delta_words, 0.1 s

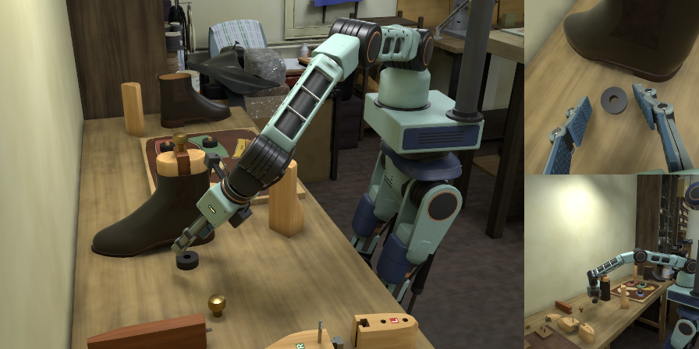R -144 587 950, -52 78 35, 56 -1 83, 65. Base. Camera 658, 0 42 91, 100 0 0

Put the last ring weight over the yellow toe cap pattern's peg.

R left 10 down 22 away 5 tipaway 0 B500500500
